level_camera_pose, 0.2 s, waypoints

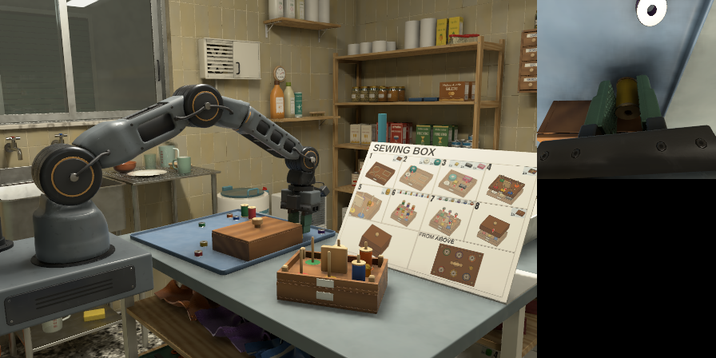R 78 348 1230, -5 100 -7, 82 0 -57, 25. Base. Camera 381, 0 17 99, 100 2 0
R519587558495600493582500443025 B500500500

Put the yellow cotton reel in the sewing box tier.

R519582557495600493582500443021
